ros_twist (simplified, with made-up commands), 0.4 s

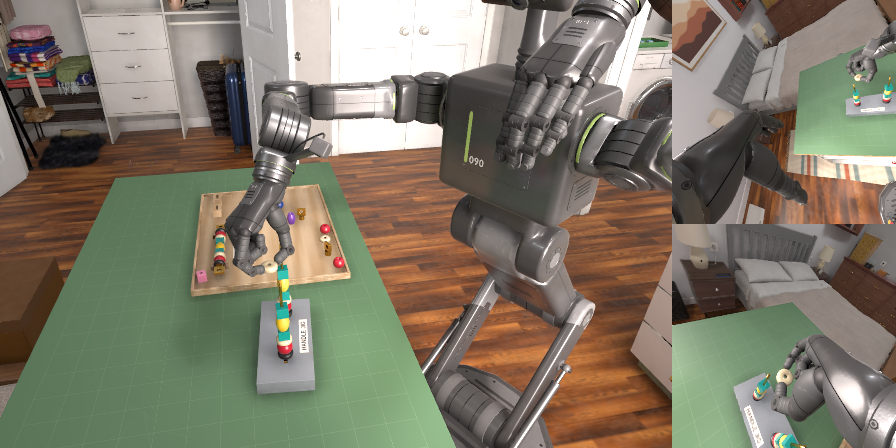R 576 -52 200, -3 30 -95, 100 10 0, 12, tips 17 27 107, 18 64 108, 6 44 67, -10 41 60, -22 40 54. L 363 218 439, 0 0 -100, -100 0 0, 96, tips 15 12 123, 21 -106 124, 4 -106 125, -13 -107 122, -28 -104 102. Base. Camera 887 484 643, -55 -66 -51, -77 64 0

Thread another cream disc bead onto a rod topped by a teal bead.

right_twist: {linear: {x: -0.003, y: 0.001, z: 0.000}, angular: {x: 0.00, y: 0.00, z: 0.00}}
right_gripper: {position: 0.008}
right_thumb: {thumb_x: 0.000, thumb_y: 0.000, thumb_z: 0.000}
right_index: {index_x: 0.000, index_y: 0.000, index_z: 0.000}
right_middle: {middle_x: 0.000, middle_y: 0.000, middle_z: 0.000}
right_ring: {ring_x: 0.000, ring_y: 0.000, ring_z: 0.000}
right_little: {little_x: 0.000, little_y: 0.000, little_z: 0.000}
left_twist: {linear: {x: 0.000, y: 0.000, z: 0.000}, angular: {x: 0.00, y: 0.00, z: 0.00}}
left_gripper: {position: 0.096}
left_thumb: {thumb_x: 0.000, thumb_y: 0.000, thumb_z: 0.000}
left_index: {index_x: 0.000, index_y: 0.000, index_z: 0.000}
left_middle: {middle_x: 0.000, middle_y: 0.000, middle_z: 0.000}
left_ring: {ring_x: 0.000, ring_y: 0.000, ring_z: 0.000}
left_little: {little_x: 0.000, little_y: 0.000, little_z: 0.000}
cmd_vel: {linear: {x: 0.000, y: 0.000}, angular: {z: 0.000}}
